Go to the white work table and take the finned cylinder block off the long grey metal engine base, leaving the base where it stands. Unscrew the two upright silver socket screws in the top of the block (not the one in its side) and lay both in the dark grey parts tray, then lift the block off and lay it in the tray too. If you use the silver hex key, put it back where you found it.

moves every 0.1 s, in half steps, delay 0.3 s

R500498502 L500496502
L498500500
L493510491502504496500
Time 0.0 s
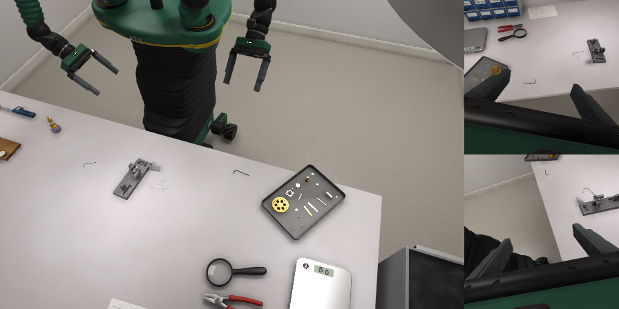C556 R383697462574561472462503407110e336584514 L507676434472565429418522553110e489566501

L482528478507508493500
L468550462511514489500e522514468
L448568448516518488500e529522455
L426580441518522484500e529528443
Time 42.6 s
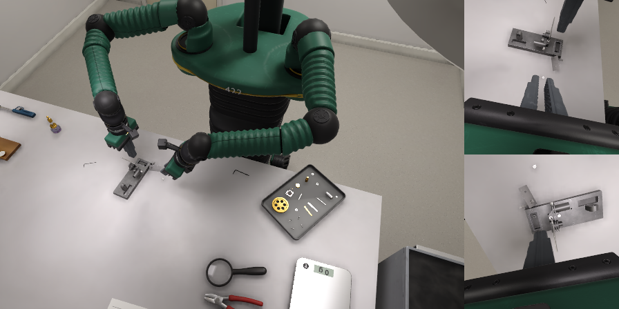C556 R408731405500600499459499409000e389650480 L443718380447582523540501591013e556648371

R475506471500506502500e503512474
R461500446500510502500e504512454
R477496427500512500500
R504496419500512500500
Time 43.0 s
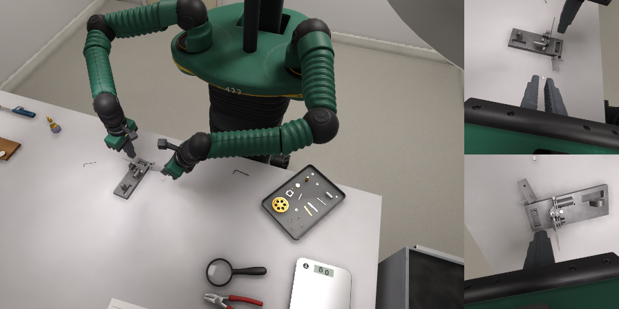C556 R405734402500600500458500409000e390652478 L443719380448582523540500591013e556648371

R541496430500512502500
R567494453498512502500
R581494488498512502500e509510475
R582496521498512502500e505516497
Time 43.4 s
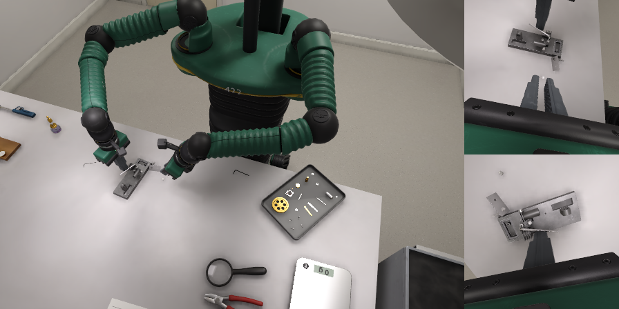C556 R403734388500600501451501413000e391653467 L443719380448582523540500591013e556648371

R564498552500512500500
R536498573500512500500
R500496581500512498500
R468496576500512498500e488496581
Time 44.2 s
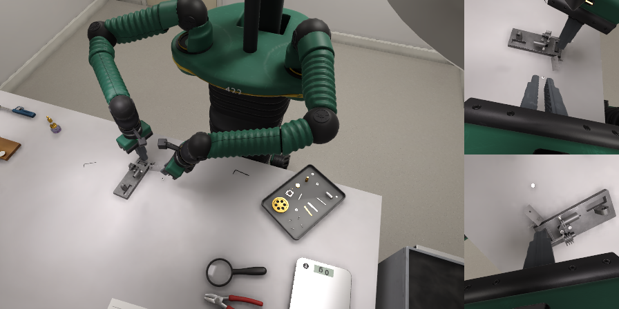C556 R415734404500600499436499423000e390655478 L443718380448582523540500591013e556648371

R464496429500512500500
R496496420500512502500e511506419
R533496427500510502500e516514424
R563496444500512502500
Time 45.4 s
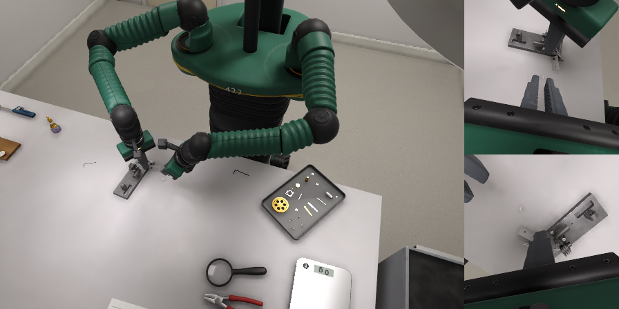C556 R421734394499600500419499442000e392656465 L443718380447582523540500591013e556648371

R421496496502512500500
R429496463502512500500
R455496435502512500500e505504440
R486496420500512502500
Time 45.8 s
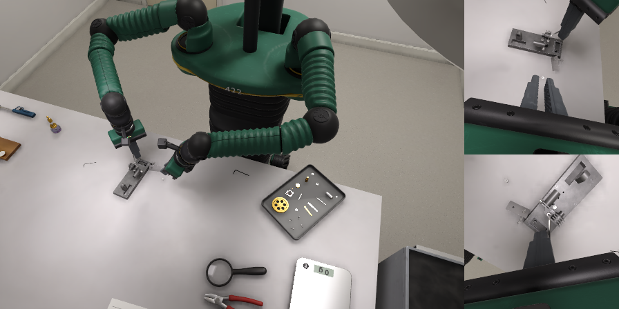C556 R407734404500600499413500450000e390655480 L443718380448582523540501591013e556648371

R524496423500510502500
R556496437498512502500
R577496467498512502500
R585496501498512502500e507512481
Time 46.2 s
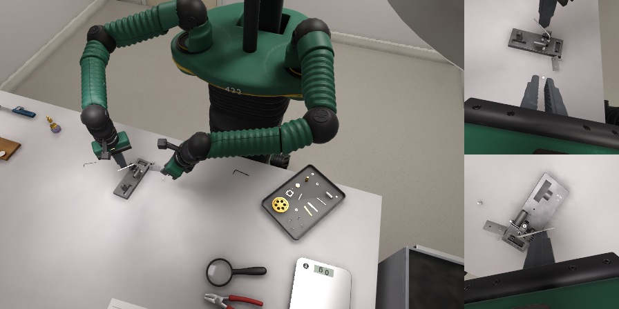C556 R403734389500600501409501458000e392655466 L443719380448582523540500591013e556648371

R575496538500512500500e500516514
R554496562500512500500e493512539
R519496578500512500500e489506563
R487498583500512500500e488502579
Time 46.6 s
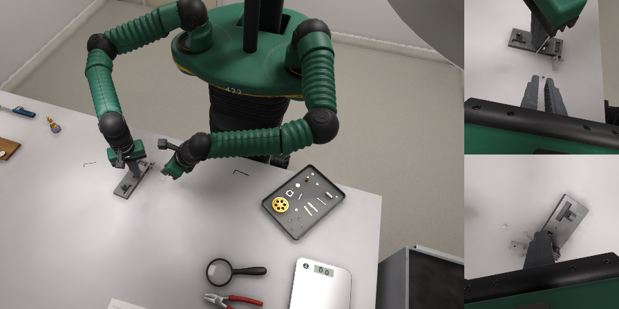C556 R417734386499600500406499465000e393656460 L443719380448582523540500591013e556648371

R454498567500512498500e493500576
R429498542502510498500
R420498506502512500500
R426498472502512500500
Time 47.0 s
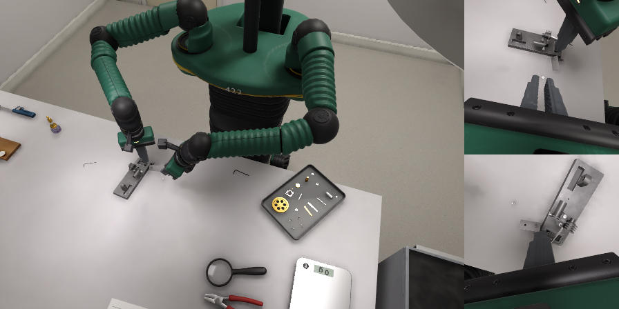C556 R419734401499600499404499474000e391658472 L443719380448582523540500591013e556648371

R450496440500512500500
R477494423500512502500e507504428
R514496421500512502500
R547496431500512502500
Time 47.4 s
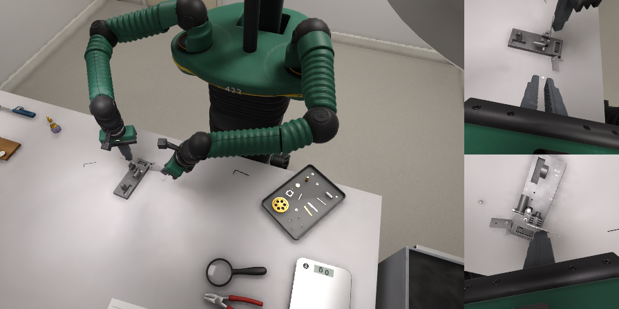C556 R402734398501600500401501483000e391656475 L443719380448582523540501591013e556648371

R570494460498512502500
R578494485498510502500
R555496500498506502500
hold
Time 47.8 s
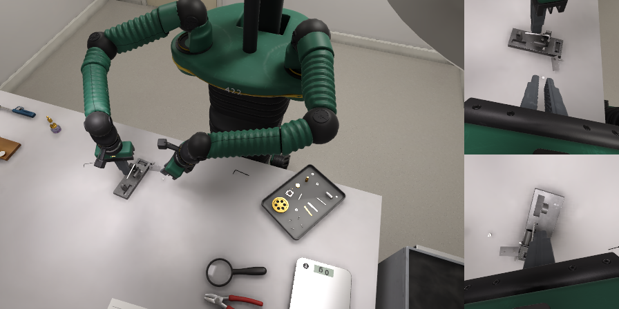C556 R407734385500600501400500491000e393657463 L443719380448582523540500591013e556648371

hold
R502498502500500498500
hold
hold
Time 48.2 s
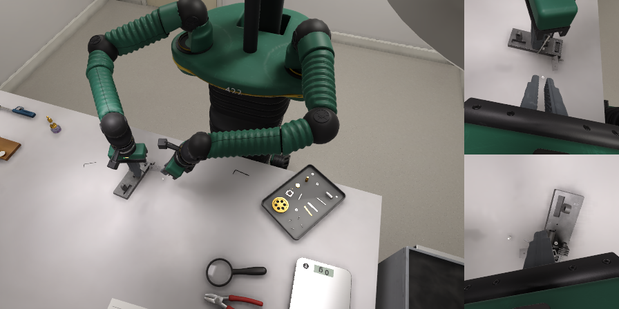C556 R416734384499600500400499495000e394657459 L443719380448582523540500591013e556648371

R525496529500504500500e499512516
R543496556500510500500e495516538
R529496578500512500500e489508561
R497496583500512500500e489502573
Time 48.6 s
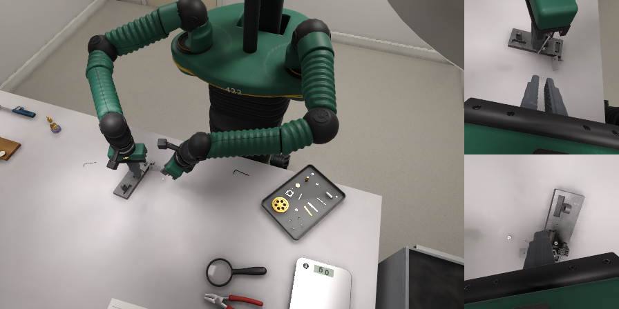C556 R417734386500600500400500496000e393658461 L443719380448582523540500591013e556648371

R461498570500512500500e491498576
R436498550502512500500e495496562
R424496515502512500500
R424496482502512500500
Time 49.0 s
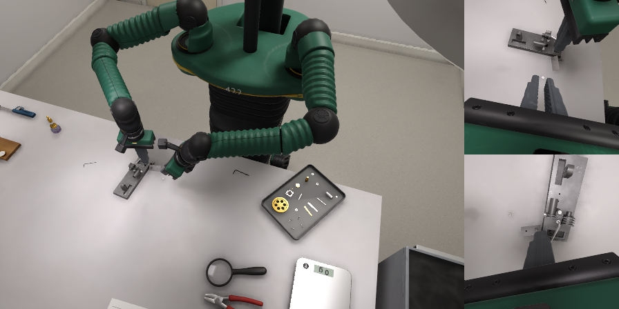C556 R419734400500600499400500504000e392659472 L443718380447582523540500591013e556648371

R442498449500512500500
R468496427500512500500
R504494419500512502500
R537496427500512502500e516510422
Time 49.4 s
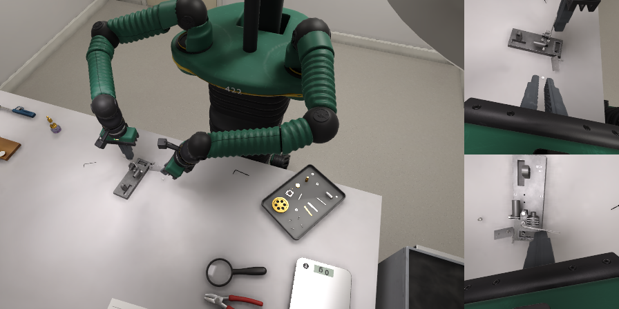C556 R402734400501600500401501513000e391657477 L443719380448582523540501591013e556648371

R566496451500512502500
R581496480498512502500
R580496516498512502500
R569496549498512500500
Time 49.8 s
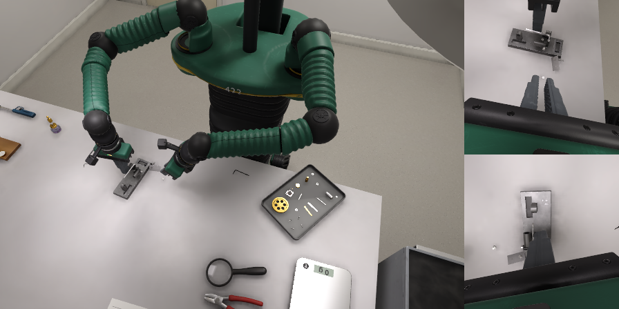C556 R408734385501600501403500522000e393658462 L443719379448582523540500591013e556648371

R538496574500512500500e492516554
R505498584500512500500
R470498576500512498500
R443496557502512498500
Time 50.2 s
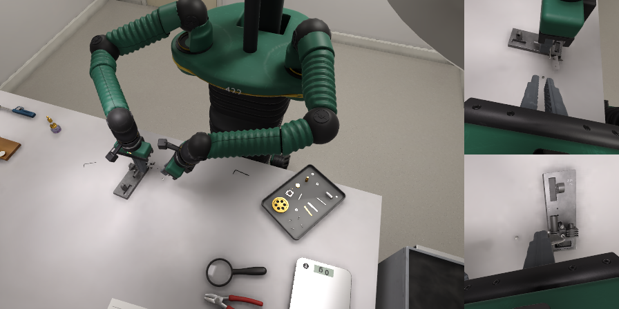C556 R421734393499600499405499531000e393660466 L443719380447582523540500591013e556648371

R424498525502512500500
R420498492502512500500e497492506
R435496456502512500500e500498464
R459496432500512500500e503498436
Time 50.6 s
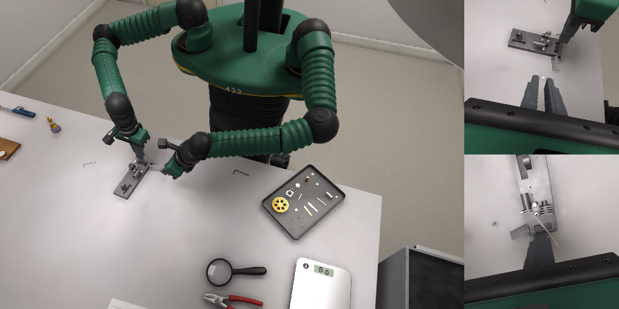C556 R411734404500600499408500539000e391659480 L443718380447582523540501591013e556648371

R496496422500512502500e508498422
R528494424500512502500e514504421
R561494444500512502500
R578496471498512502500
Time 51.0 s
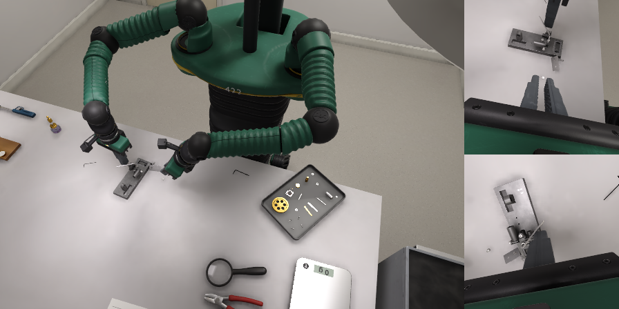C556 R401734392501600500412500547000e392659470 L443719380448582523540500591013e556648371

R582496508498512502500
R574496540498512500500
R547498567500512500500e494518548
R516498580500512500500e492516568
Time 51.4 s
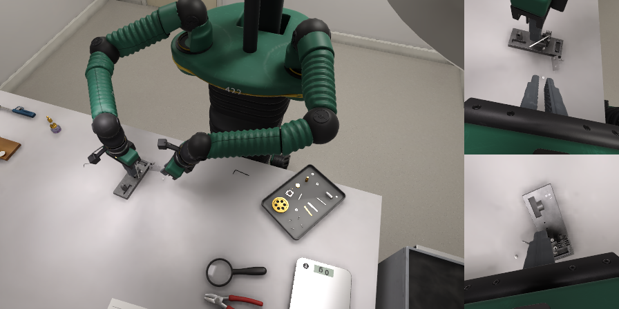C556 R415734385500600500416500555000e394660461 L443719379448582523540500591013e556648371

R480496578500512498500
R450498564500512498500
R429498536502512500500
R420496504502512500500e498492514
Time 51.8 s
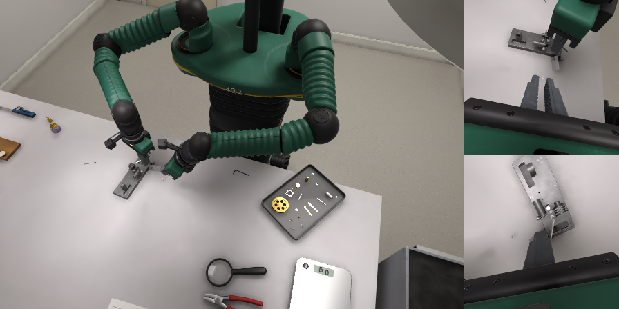C556 R419733400499600499422500562000e392662474 L443718380447582523540500591013e556648371

R431496465502510500500e498494475
R450496438500512500500e502498443
R484496422500512502500
R518496420500512502500
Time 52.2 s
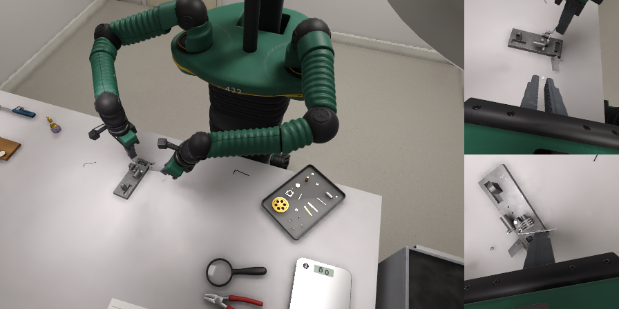C556 R405734403500600500427500568000e392661480 L443718380448582523540501591013e556648371

R554496437500512502500
R576496461498512502500
R584496497498512502500e509516483
R578496528498510500500e505520507
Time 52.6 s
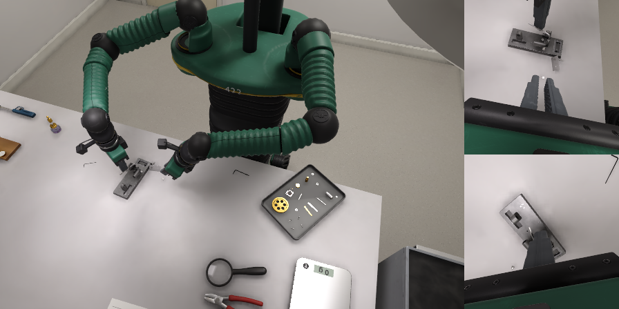C556 R406734386500600501434500575000e394660463 L443719380448582523540500591013e556648371

R555496546500510500500e500518524
R532496550500508500500
R512498547500506500500
R503496539500504498500
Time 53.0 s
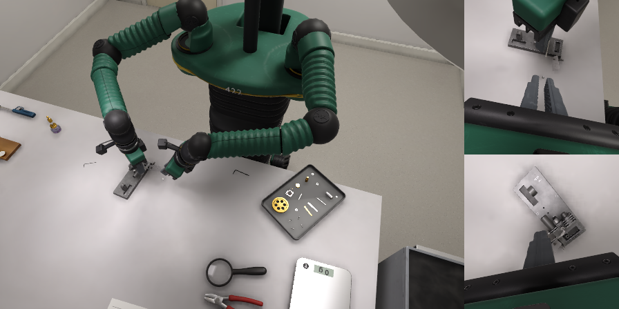C556 R420734388500600500439500579000e395663462 L443718380448582523540500591013e556648371

R502482523
R496470509502502500522
R468474496500500502500
R443488490
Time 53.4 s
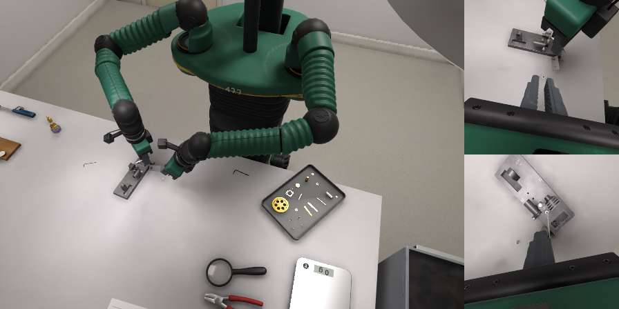C556 R422732397500600499443501582000e393664471 L443719380448582523540500591013e556648371

R454502494500500502500
R482508499
R500512500
R504512501e504514499
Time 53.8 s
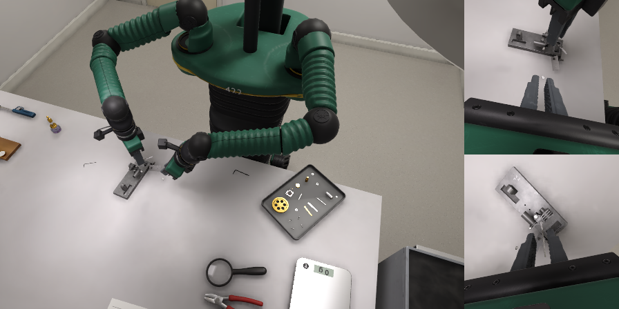C556 R413730396499600499443500582022e392661472 L443719380448582523540500591013e556648371

hold
R502500502500500500478
hold
hold
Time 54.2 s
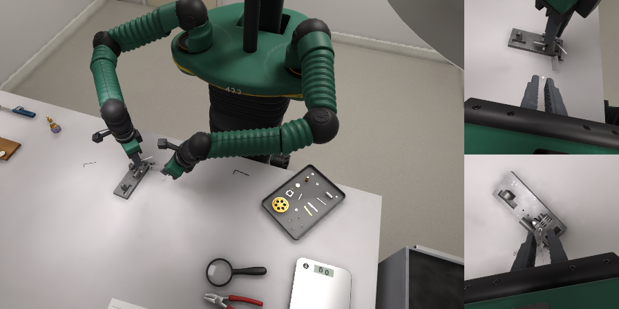C556 R413733396499600499443500582022e393662472 L443719380448582523540500591013e556648371

hold
hold
hold
R502496502500482500500
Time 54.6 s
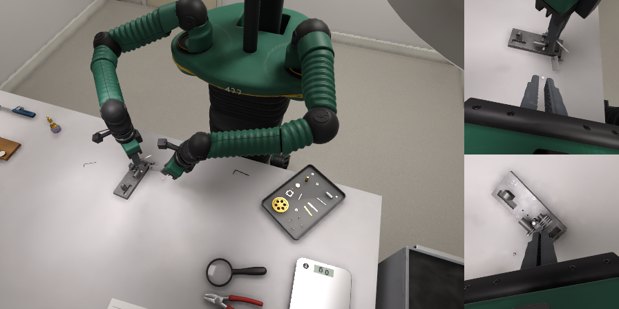C556 R413733396499600499443500582002e393663472 L443719380448582523540500591013e556648371

R500496502500460500500
R499496504500438500500
R497496506500422500500e496484501
R495496503500414500500
R495496503502412500500
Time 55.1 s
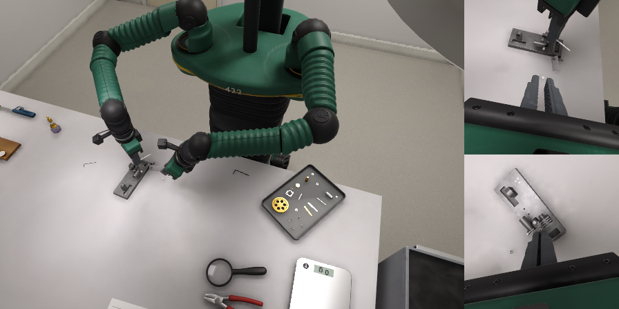C556 R413733396499600499428500570002e392660472 L443719380448582523540500591013e556648371

R495496503502410500500e495478493
R494496501502410500500
R494496501500412502500e497484495
R494496499500412502500
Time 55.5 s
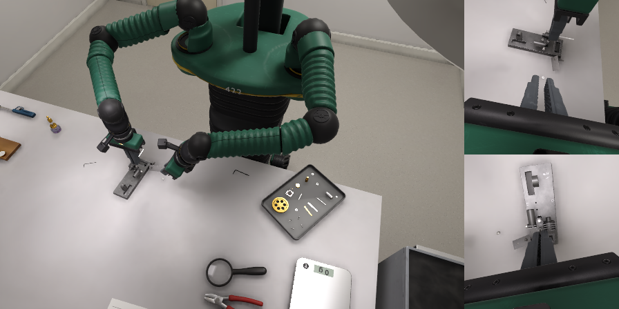C556 R412733397500600499402500522002e391657472 L443719380448582523540501591013e556648371

R496496497500412500500
R496496497500410500500e499488494
R496496497500410500500
R497496495500412500500
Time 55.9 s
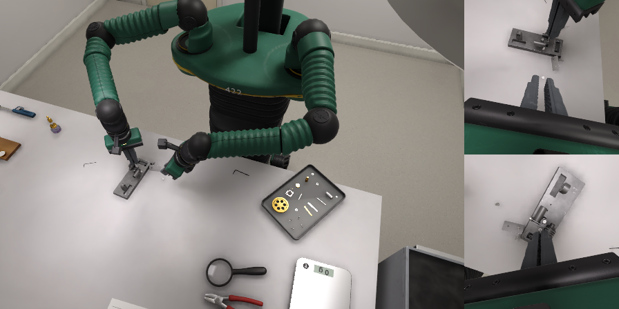C556 R410733397500600500409500458002e390653471 L443719380448582523540500591013e556649371

R499496494500412502500e500488490
R501496494500412502500
R501498494500410500500
R501498494500414500500e499490492
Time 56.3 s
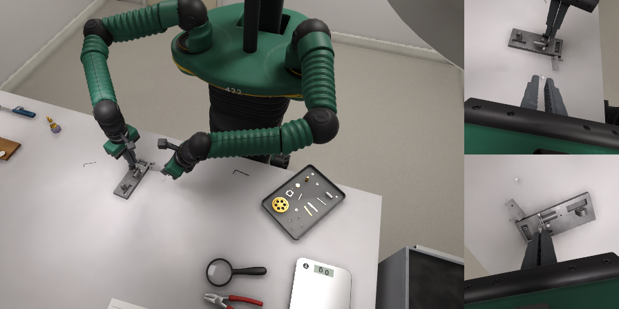C556 R409733395500600500460500408002e390649470 L443719380448582523540500591013e556648371

R503496496500430500500
R503496496500450502500
R502496498500480500500
R502496500500504500500
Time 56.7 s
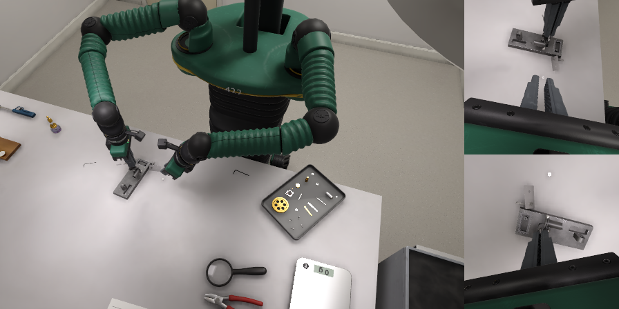C556 R409733394500600500515500401002e390647468 L443719380448582523540501591013e556648371

R500496502500510498500
R500494502501504496500
R502494500498500502500
R504492501497500508500
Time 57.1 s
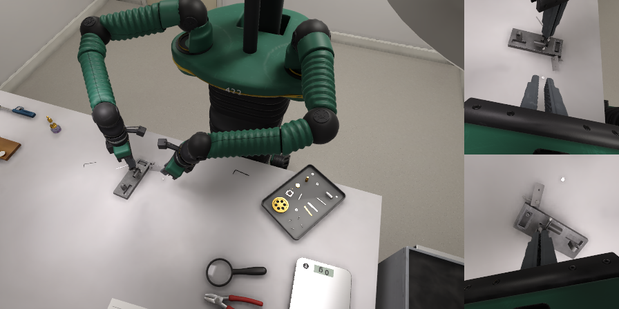C556 R409733394500600500534500406002e390646467 L443719380448582523540500591013e556649371

R504492501499500504500
R502494500503500496500
hold
R502496502500500500500
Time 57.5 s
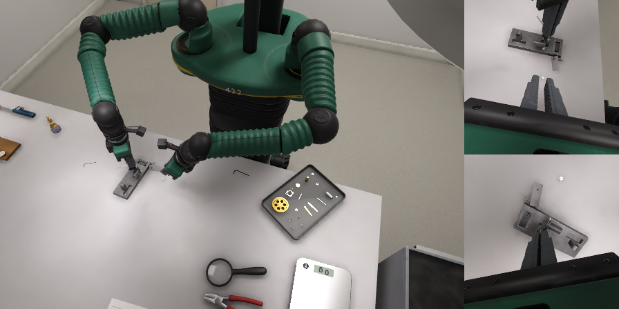C556 R409732394499600499532500405002e390645468 L443719380448582523540500591013e556649371

hold
hold
hold
R502496500
